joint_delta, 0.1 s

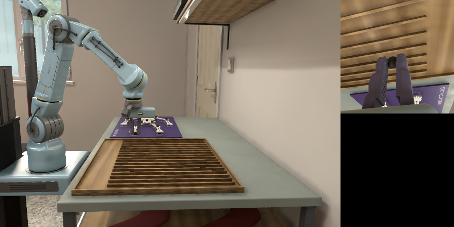R joints 27 13 5 116 -18 60 -127, 436 -158 938, 0 -1 -100, -100 -1 0, 13. Torso joints 404. Base. Camera 495 -1087 1173, 8 98 -18, 100 -7 2

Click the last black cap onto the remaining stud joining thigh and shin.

R435472527541502487598487
